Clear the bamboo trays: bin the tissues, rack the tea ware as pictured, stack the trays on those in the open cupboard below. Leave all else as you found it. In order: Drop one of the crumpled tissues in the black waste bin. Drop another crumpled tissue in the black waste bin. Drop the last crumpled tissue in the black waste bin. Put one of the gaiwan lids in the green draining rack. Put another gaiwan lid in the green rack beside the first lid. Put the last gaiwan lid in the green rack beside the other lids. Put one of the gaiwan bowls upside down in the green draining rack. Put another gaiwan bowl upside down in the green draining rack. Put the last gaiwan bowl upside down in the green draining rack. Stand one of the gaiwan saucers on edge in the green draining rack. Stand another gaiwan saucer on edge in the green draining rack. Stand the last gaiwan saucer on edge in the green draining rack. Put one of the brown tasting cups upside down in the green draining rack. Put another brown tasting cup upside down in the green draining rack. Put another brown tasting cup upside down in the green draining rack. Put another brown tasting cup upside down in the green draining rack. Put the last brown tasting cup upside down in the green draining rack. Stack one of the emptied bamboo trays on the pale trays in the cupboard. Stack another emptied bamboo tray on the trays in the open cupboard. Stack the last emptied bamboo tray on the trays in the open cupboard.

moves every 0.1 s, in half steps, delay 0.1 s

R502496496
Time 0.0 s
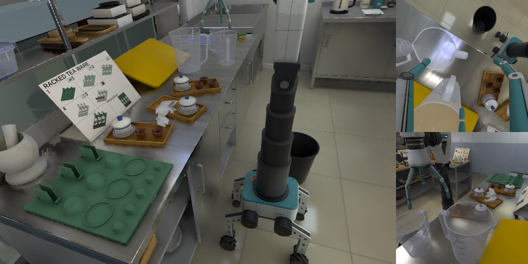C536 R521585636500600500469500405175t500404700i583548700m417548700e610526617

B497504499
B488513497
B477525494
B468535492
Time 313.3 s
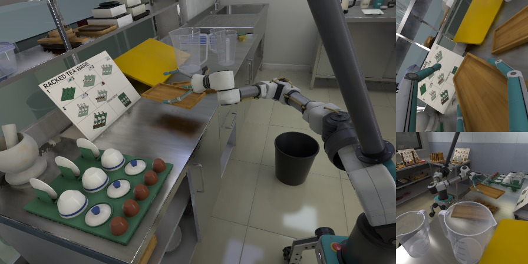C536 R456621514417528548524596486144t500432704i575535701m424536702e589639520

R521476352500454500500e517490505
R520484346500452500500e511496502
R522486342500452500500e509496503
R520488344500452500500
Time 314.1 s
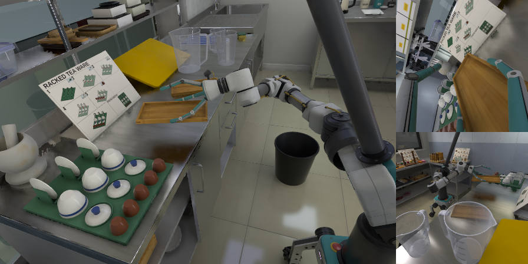C536 R461616461404528499528596500144t500432704i575535701m424536701e588636520

R519488345500450500500
R517490344500450500500e461494486
R516492345500450500500
R516494345500452500500
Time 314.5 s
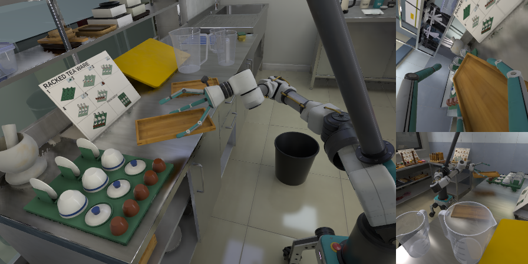C536 R464614434408528473527596508144t500432704i575535701m424536701e582635518

R519502345501452499500
R519506345501452499500
R520510346500450500500
R520514346500450500500
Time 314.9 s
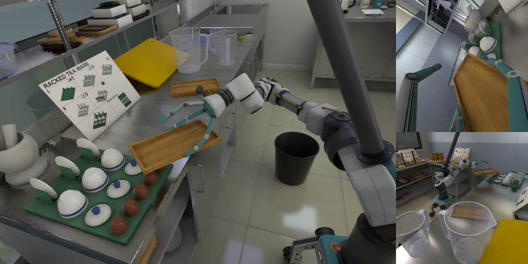C536 R468615407419529449524596516144t500432704i575535701m424536701e571634513

R520518346500450500500
R522520345500452500500e429502453
R522530348500452500500
R525546356500454500500
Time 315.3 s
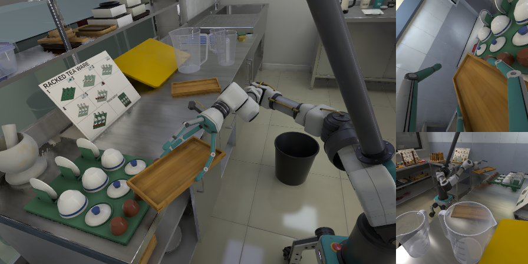C536 R472619380437529428519596522144t500432704i575535701m424536701e559635506

R530576377500460500500
R535606404500466500500
R536632441500478500500
R533646476
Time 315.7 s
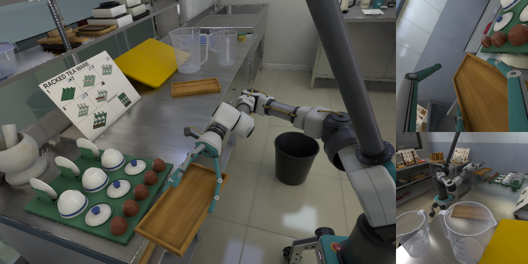C536 R478632359454529416514596526144t500432704i575535701m424536701e549639498

R527650512500504500500
R520650538500516500500
R506646552500528500500
R493644554500536500500
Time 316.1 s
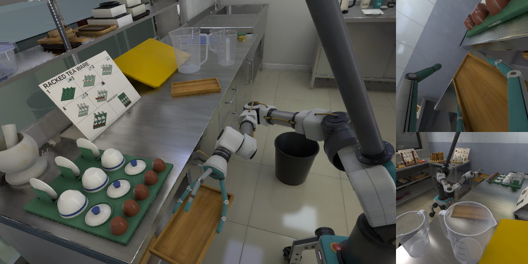C536 R481657361453529417514596525144t500432704i575535701m424536701e555657499

R482630549500540500500
R476612540500540500500e567634467
R475582529500534500500e551606466
R482556519500524500500
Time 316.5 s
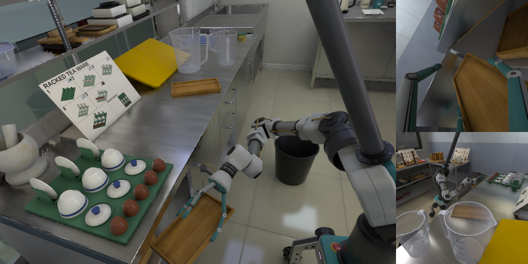C536 R477679370436529429520596521144t500432704i575535701m424536702e566680498

R489528509499514501500
hold
hold
R501496499
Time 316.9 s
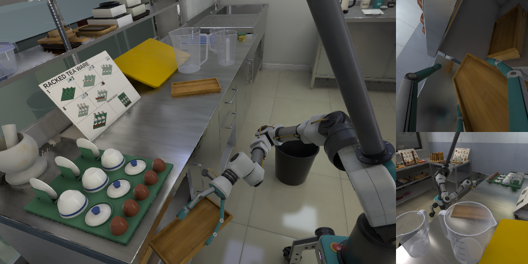C536 R474685373430529435521596519144t500432704i575535701m424536701e571690494

hold
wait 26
R484508499501512499500
R465522500501524499500
R435542499501544499500
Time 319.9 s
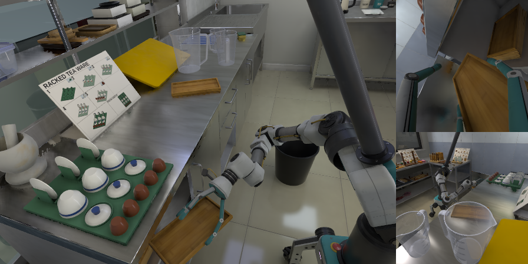C536 R474685373429529435521596519144t500432704i575535701m424536701e571691493

R411554502503558500500
R391558499503568500500
R375556498503572500500
R363548497500574500500
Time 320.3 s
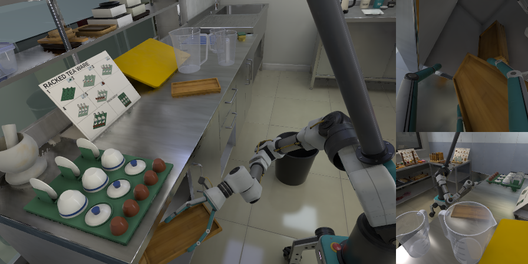C536 R460693375414530458527595513144t500432704i575535701m424536701e567704476

R354540498500572500500
R350534502500566500500
R349528507501558501500
R349524515501550501500
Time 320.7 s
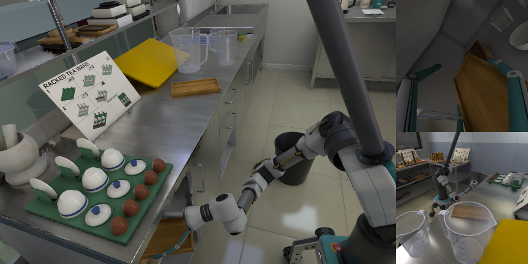C536 R435701377405531495531595501144t500432704i575535701m424536701e557710446

R349518521501544501500
R355514526500536500500
R365510527500528500500
R392510525500518500500
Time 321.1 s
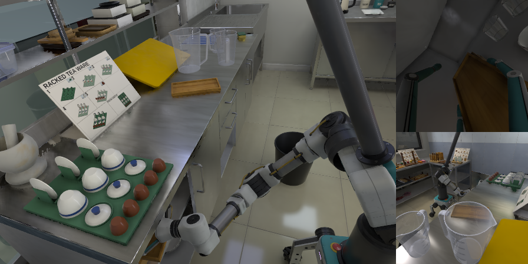C536 R410706382407530521530595494144t500432704i575535701m424536701e544701425

R421512520500510500500
R450516516
R468520511500502500500
R483520506
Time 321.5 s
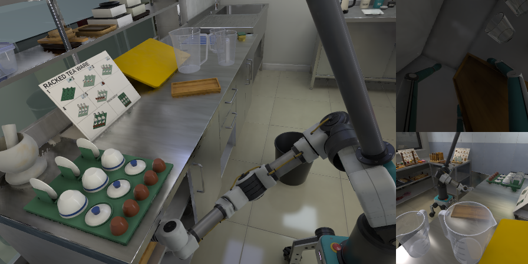C536 R394709386409531529529595491144t500432704i575535701m424536701e536689415

R493518502
R499510501
Ri475491504m525492504
R501494499t500493500i483496504m517496504
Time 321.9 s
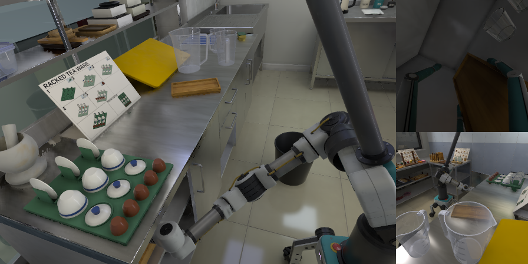C536 R391713387409530529529595491144t500432704i575535701m424536701e535687412

R503490500t500480497i498505501m503505501
Rt500474495i508511498m493510498
R504490498t500480496i509512498m493511498
Rt500490498i507510497m492508497
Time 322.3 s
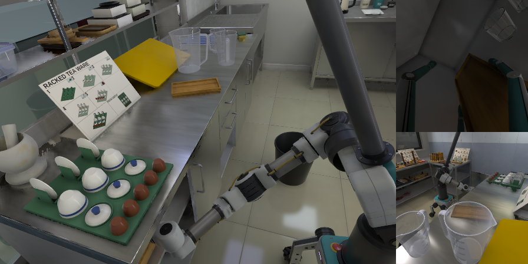C536 R391712387409530529529595491162t500413702i578541701m422542701e535687413

Ri502505499m497503499
Ri499501500
Rm501499501
Ri499499500
R503498500
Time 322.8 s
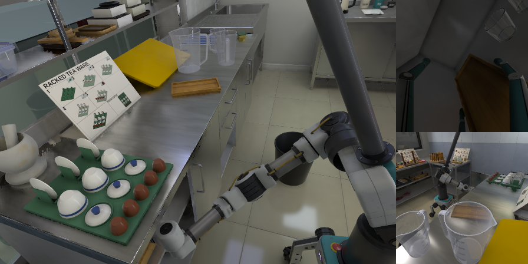C536 R392712387409531529529595491175t500403699i583549699m416548700e535687413

hold
R503498503
hold
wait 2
R514480494502500504500
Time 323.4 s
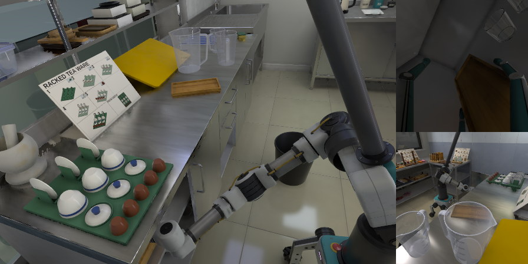C536 R392712388409531529529595491175t500403699i583548699m416548700e535688413

R527466489502498507500
R545458484503494508500
R565460484502488507500
R597470478502478504500
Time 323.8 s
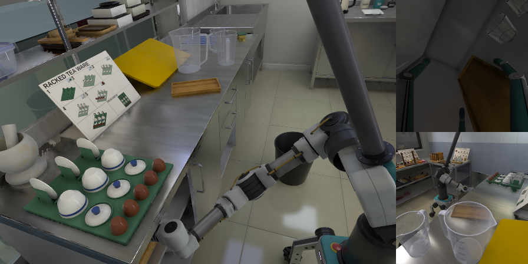C536 R396708386408527528526596492175t500403700i583548699m416548700e537690416

R627476476500470503500
R653484476500460503500
R669486480500452503500
R679488487501446501500e602556661
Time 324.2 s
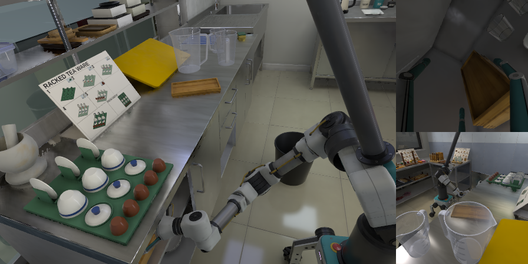C536 R416704381404526511526597497175t500403700i583548699m416548700e547704432

R684490494501440501500
R683494504501432501500
R682500517500426500500
R678500529500420500500
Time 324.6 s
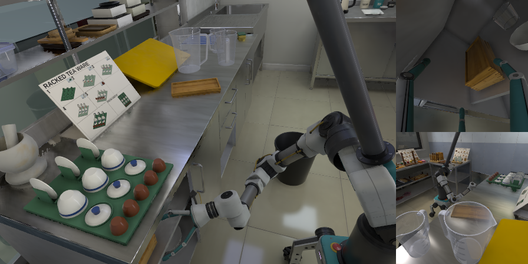C536 R446703379406525478525597506175t500403700i583548699m416548700e564711459

R675500541501416499500
R670496555501416499500
R664488568501418499500
R646476579499428499500
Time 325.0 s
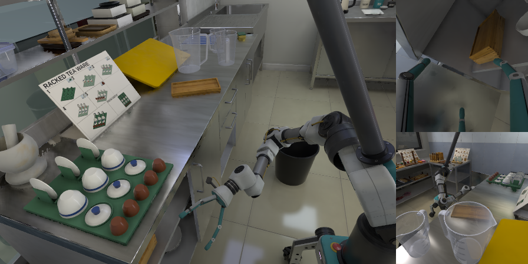C536 R476703383426526438519597518175t500403700i583548699m416548700e583696495

R622464584499440499500
R605452590499452499500
R597436602499460499500e576322565
R594420616499468499500
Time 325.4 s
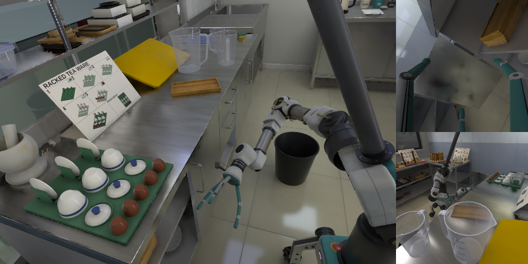C536 R499697395450526417512597523175t500403700i583548699m416548700e596665517

R589406627500476497500
R581396630500484497500
R568390632501492499500
R560384632500500500500
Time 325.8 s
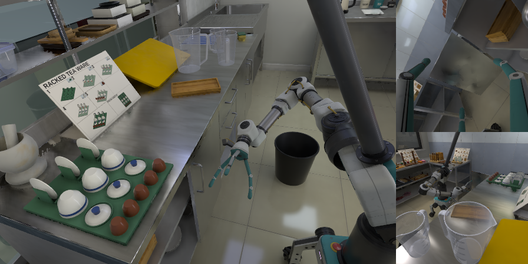C536 R514682415460526412510597524175t500403700i583548699m416548700e616643524

R550382634500506500500
R541382640499512499500
R532386642499516499500e605480472
R523390645500520500500
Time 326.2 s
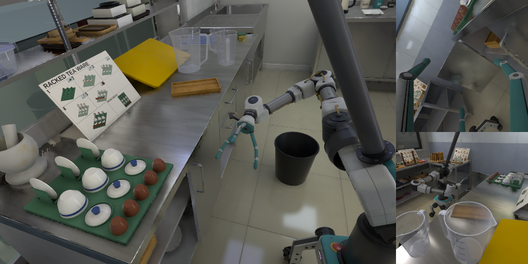C536 R522663438457526414511597524175t500403700i583548699m416548700e639635521

R516394647500522500500
R508402650500524500500
R499408653499528501500
R490418657499530501500
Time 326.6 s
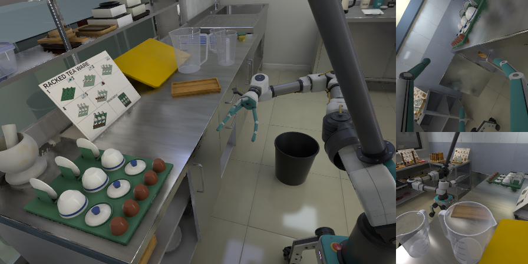C536 R523646463446526420515596522175t500403700i583548699m416548700e653632516

R481426661499534501500e501498499
R473436661500534500500e486502506
R466446662500536500500
R460452663500538500500
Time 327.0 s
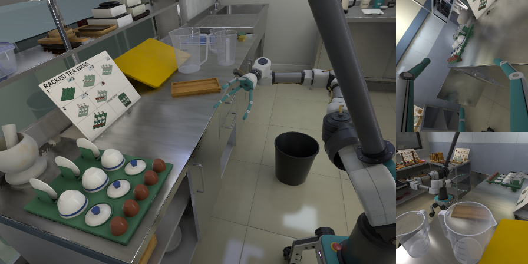C536 R519634491432526432518597519175t500403700i583548699m416548700e655631515

R455460663500540500500
R450466662500540500500
R443474660500542500500
R436482659501542501500
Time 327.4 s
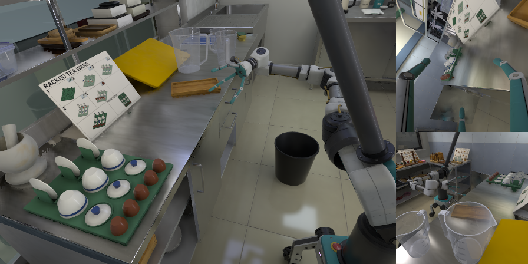C536 R510628520419526448522597514175t500403700i583548699m416548700e650631517

R433488656501542501500
R429492655501542501500
R429494652500542500500
R431494647500542500500
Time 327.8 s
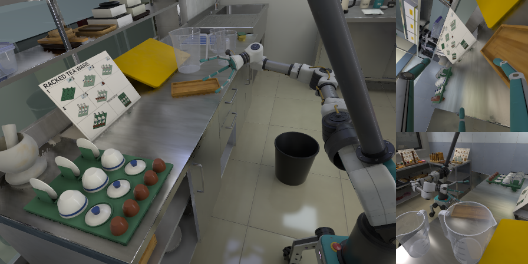C536 R498627548409526468524597509175t500403700i583548699m416548700e638631521

R439494629500538500500
R448494605501532501500
R463494575501522501500
R476496546501514501500
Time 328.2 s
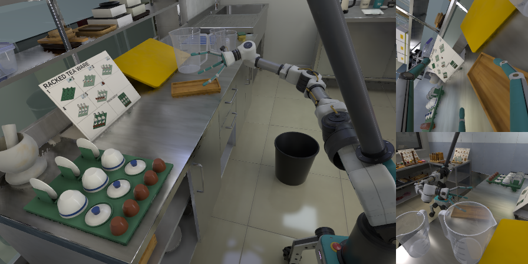C536 R488627571404526486525597503175t500403700i583548699m416548700e624634523

R489494523
R496496507
hold
R503496497500502500500
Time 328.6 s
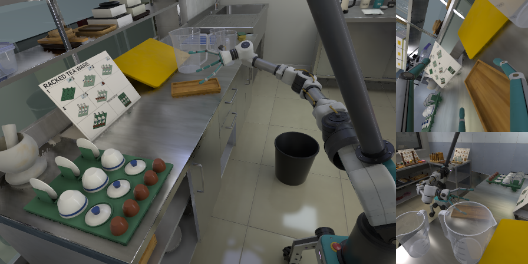C536 R485626576404525490525597503175t500403700i583548699m416548700e619635524

hold
R503496497
hold
hold
hold
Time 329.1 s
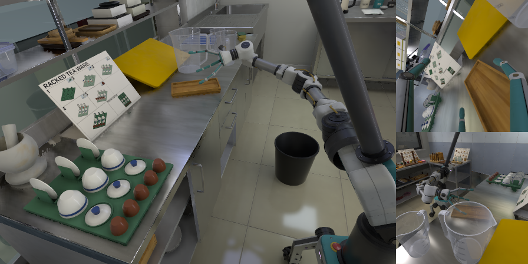C536 R485626576404525491525597502175t500403700i583548699m416548700e619635524

R500496494
hold
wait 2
R494516495501500499500
R487538491
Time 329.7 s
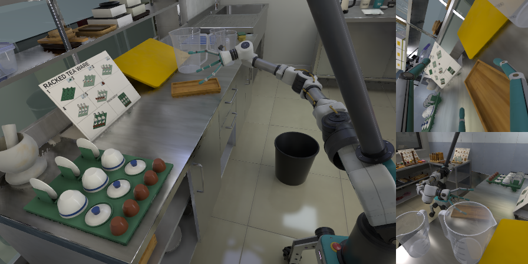C536 R485626576404525491525597502175t500403700i583548699m416548700e619635524

R478558488
R477562489
R481552494
R486542495
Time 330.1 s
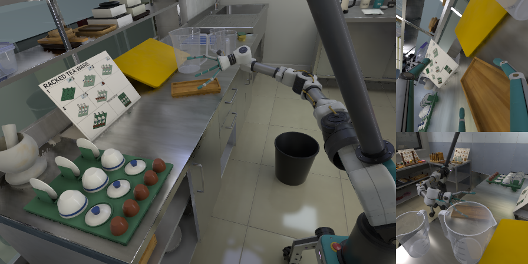C536 R482635575404526491526597503175t500403700i583548699m416548700e619636524

R493524496
Rt500503500i497498500m503499499
R500500497t500509500i492495500m507496499
Rt500512500i489494500m510494500
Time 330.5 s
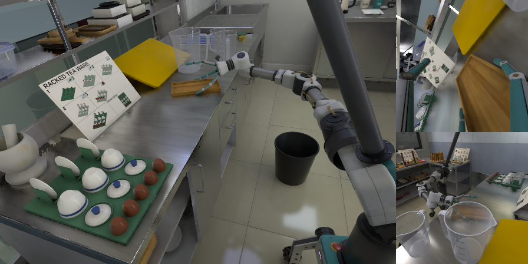C536 R480641575404526491526597503175t500404700i582548699m417548700e619637524

R500500497t500511500i491495500m509494500
Rt500502501i494497502m506497502
R503498497t500506503i485492505m515492505
R503498497t500513504i474486506m526487506
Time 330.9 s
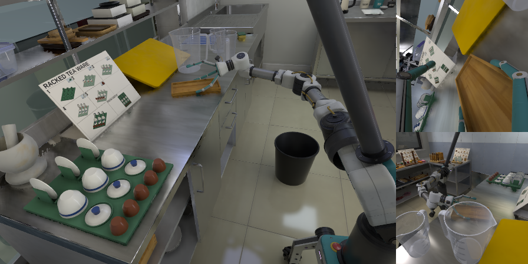C536 R480641575404526491526597503160t500417700i576543698m423543699e619637524

Rt500516503i472486505m528486505
Ri472488505m528488505
hold
hold
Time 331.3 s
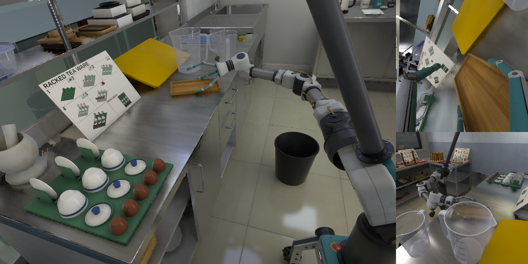C536 R480642575404526491526597503145t500432704i575536701m424537701e619637524

hold
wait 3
R503472497
R501448496t500496500i478496504m521496504
R503414494t500499500i474493504m526493504
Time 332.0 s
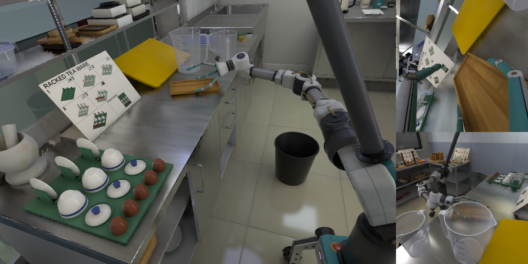C536 R480641575404526491526597503144t500432704i576535701m424536701e619637524

R505398489t500501500i473493504m527492504e465488503
R517394470500492500500i472492504
R533408444500484500500
R555438412500474500500
